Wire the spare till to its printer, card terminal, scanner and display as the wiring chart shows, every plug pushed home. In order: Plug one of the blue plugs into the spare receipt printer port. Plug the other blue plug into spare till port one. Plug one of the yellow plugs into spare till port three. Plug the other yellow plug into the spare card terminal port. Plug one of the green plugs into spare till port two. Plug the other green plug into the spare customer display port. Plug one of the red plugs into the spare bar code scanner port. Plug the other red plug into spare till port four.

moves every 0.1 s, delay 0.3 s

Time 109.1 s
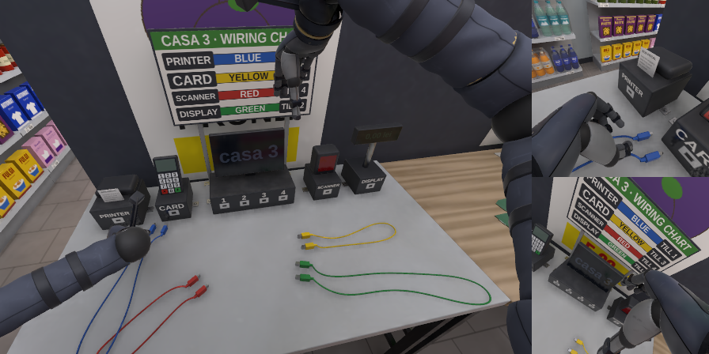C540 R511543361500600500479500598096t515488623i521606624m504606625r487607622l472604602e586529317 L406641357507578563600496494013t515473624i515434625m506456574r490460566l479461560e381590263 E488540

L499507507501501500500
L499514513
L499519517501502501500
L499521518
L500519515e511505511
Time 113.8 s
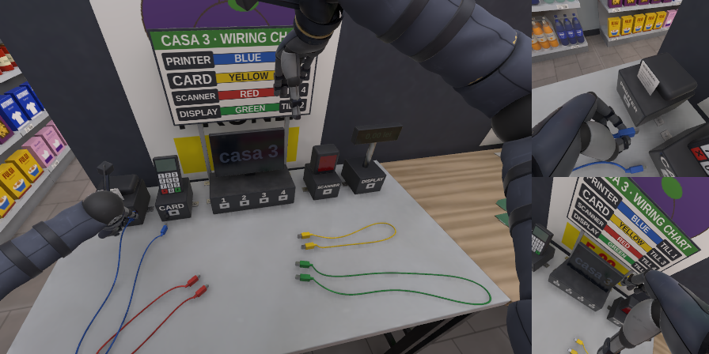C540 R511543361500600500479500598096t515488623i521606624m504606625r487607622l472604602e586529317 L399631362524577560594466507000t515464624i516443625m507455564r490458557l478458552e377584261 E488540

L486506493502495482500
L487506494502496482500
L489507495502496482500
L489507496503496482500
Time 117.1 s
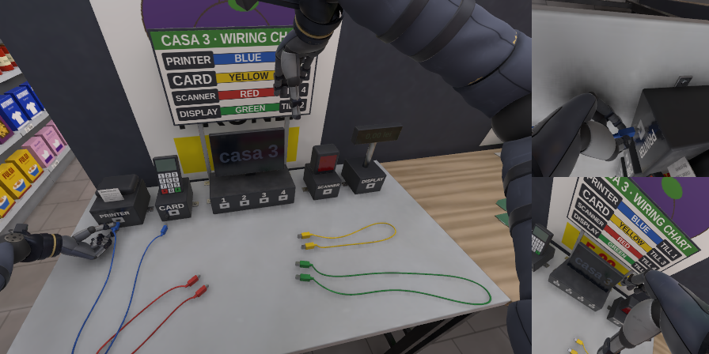C540 R511543361500600500479500598096t515488623i521606624m504606625r487607622l472604602e586529317 L380646365563506578495401511000t515464624i516442625m507455563r490457556l478458551e383596260 E488540

L499500503
Lt502492498i501508498
Lt502491497i501510497
Lt503489496i502512496
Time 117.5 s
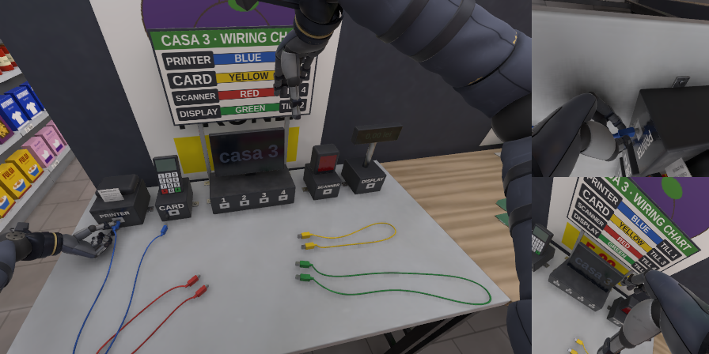C540 R511543361500600500479500598096t515488623i521606624m504606625r487607622l472604602e586529317 L379646366563506578495401511000t515464624i516442625m507455563r490457556l478458551e384596262 E488540

Lt503488496i503514495
L500499502t503483494i503518493
L500498505t504473488i505528486
L500498508t505470485i506531483
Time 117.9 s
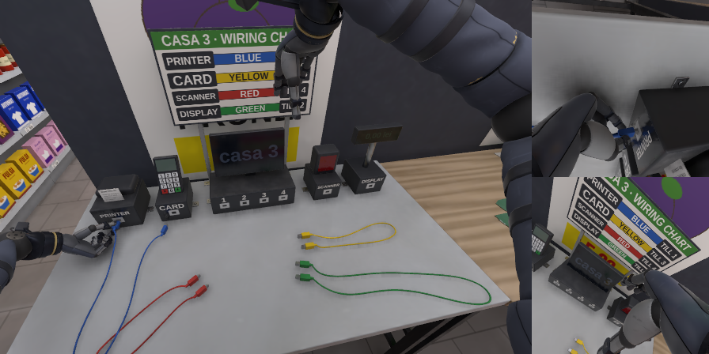C540 R511543361500600500479500598096t515488623i521606624m504606625r487607622l472604602e586529317 L380646366563506578495401511000t515463624i516442625m507455563r490457556l478458551e384596262 E488540

L500497509
L500496510i506532483
L500496510501500500500
Lt507472486
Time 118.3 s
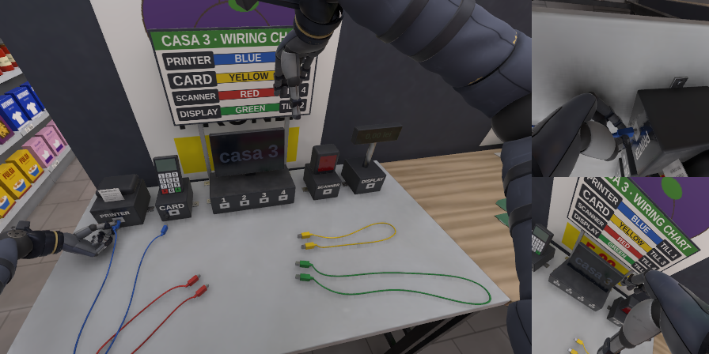C540 R511542362500600500479500598096t515488623i521606624m504606625r487607622l472604602e586529317 L379646367563506578495401512000t514462623i516442625m507455563r490457556l478458551e385595264 E488540

R501501502 L502497507
hold
hold
hold
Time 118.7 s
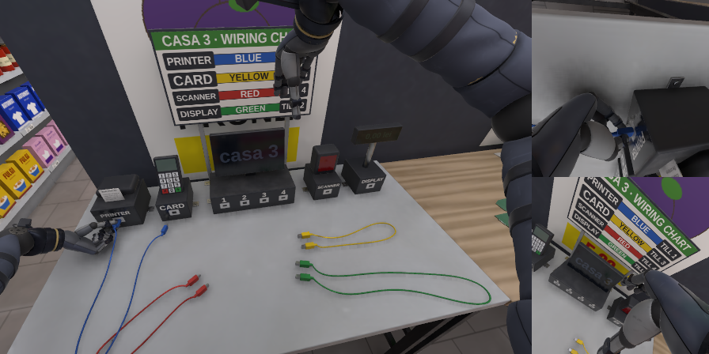C540 R511542362500600500479500598096t515488623i521606624m504606625r487607622l472604602e586529317 L379646369563506577495401512000t514461623i516442625m507455563r490457556l478458551e386594267 E488540

R499501502 L500496505
L500497504t507471485i507535481l500500499
R500501501 L500499502t507469484i507536479
L500501500t508469484
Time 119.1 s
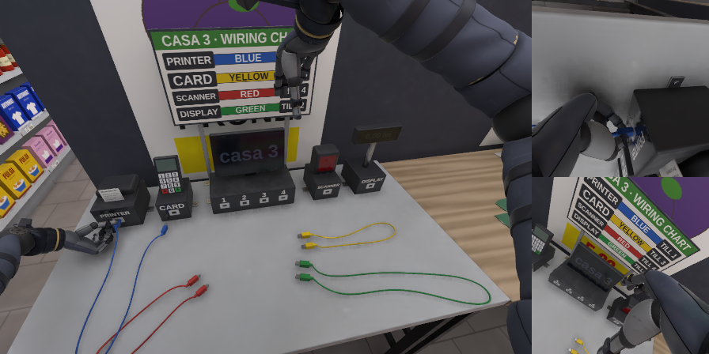C540 R511542361500600500479500598096t515488623i521606624m504606625r487607622l472604602e586529317 L379646369563506577495401512000t514461623i516442625m507455563r490457556l478458551e386594267 E488540

L500501498
L500501497
Lt506471485i506532482m500500499
Lt506469484i507533481
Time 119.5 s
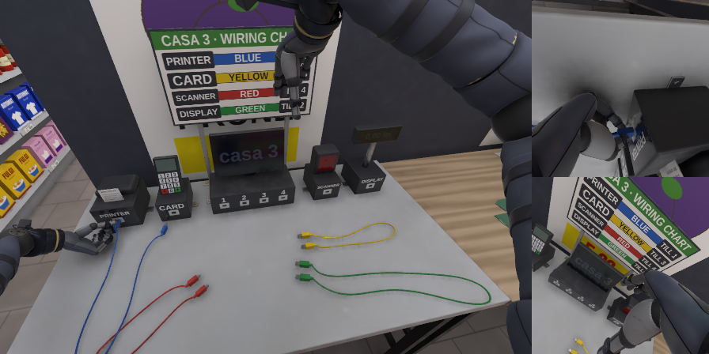C540 R511543361500600500479500598096t515488623i521606624m504606625r487607622l472604602e586529317 L379646368563506577495401511000t515461623i516442625m507455563r490457556l478458551e386595266 E488540

Lt506467483i507535480
hold
Lt505475489i505527487
Lt502491497i502510497
L500500498t500501500i500499500
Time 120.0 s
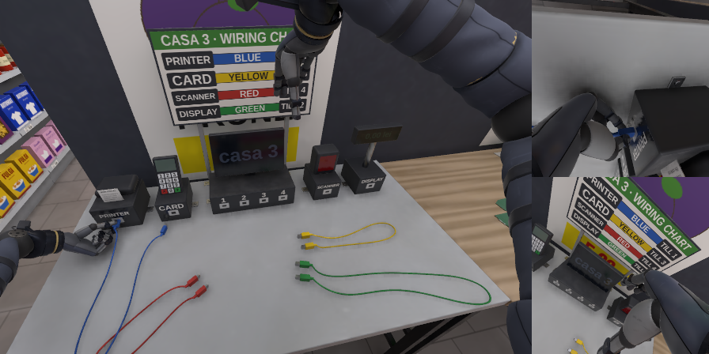C540 R511543361500600500479500598096t515488623i521606624m504606625r487607622l472604602e586529317 L379647368563505578495401511000t515462623i516443625m507455562r490457556l478458551e385595265 E488540

Lt500502500i499498500
Lt500503499i499497499
Lt500503499i499496499
Lt500509500i500492500m500501505r500502504l501502504
Lt500507501i500494500m500501504r500501504l500501503
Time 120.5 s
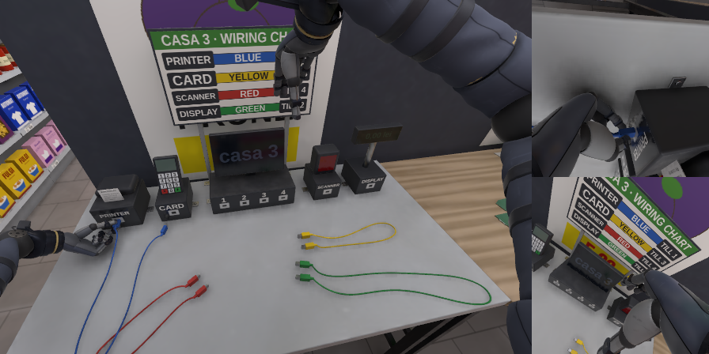C540 R511543361500600500479500598096t515488623i521606624m504606625r487607622l472604602e586529317 L379647367563506578495401511002t515465624i516440626m507455562r490457556l478458551e385595264 E488540

Li500497500m500501508r500502507l501502505
R501500500 L501500501m500500505r500501504
L500501500i499499501m500500503r500500503l500500502
R499500500 L496500498m500500502r500500502l500500502
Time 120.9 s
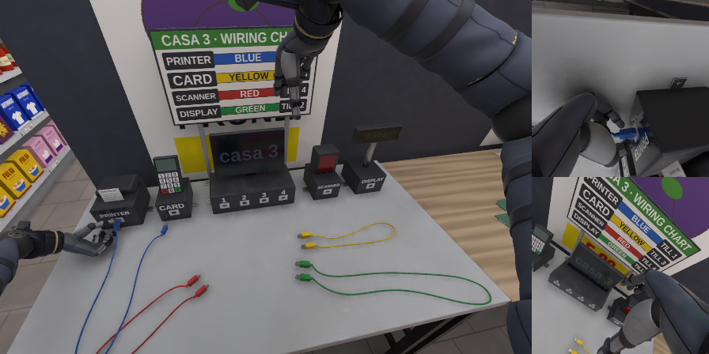C540 R511543361500600500479500598096t515488623i521606624m504606625r487607622l472604602e586529317 L379647367563506578495401511012t515472624i516434625m507456566r490458559l478460554e385595264 E488540

L491500495m500500502r500500502
L486500493r500500502
L484497492m499500502r500500502l500500502
L489486492500502503500m499500502
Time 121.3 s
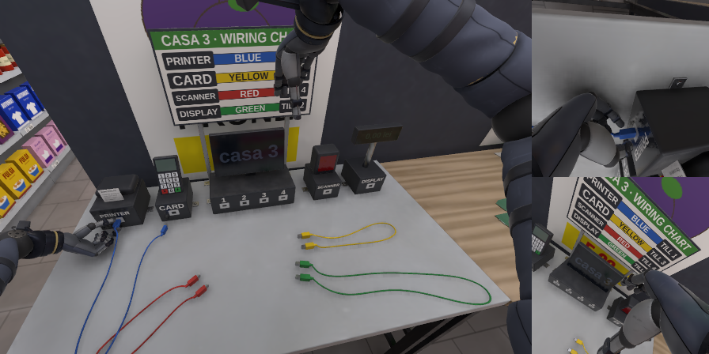C540 R511543361500600500479500598096t515488623i521606624m504606625r487607622l472604602e586529317 L379647367563506578495401511013t515473624i515433626m507456571r490459563l478460557e385595265 E488540

L497475492500505506500r500501501
L502474492500508510500m500500501l501500501
L504477493500510513500e485486487
L506479494501512514500e487485490
